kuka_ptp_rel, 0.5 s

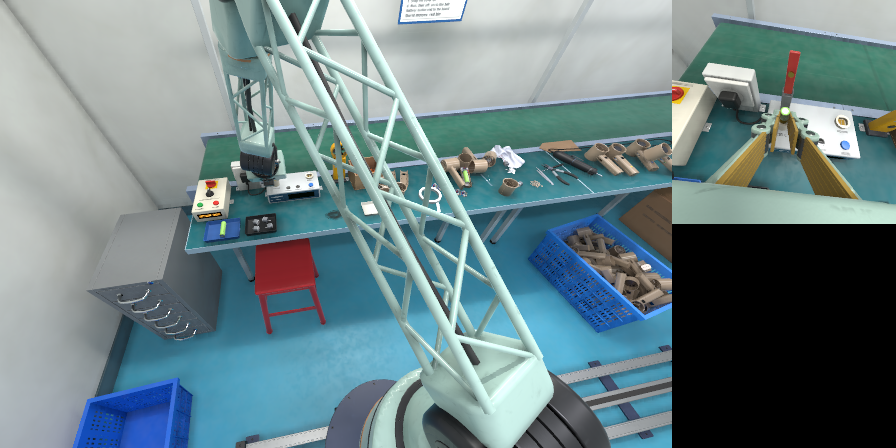R joints -24 50 110 40 -25 162, 919 299 118, 67 0 -74, 0 -100 0, 16. Torso joints 150. Camera 56 197 815, 63 -11 -77, -17 -98 0

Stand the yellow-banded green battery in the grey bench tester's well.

PTP_REL {A1 -0.03, A2 0.28, A3 0.03, A4 -0.46, A5 -0.40, A6 0.56}
GRIP(39.6)
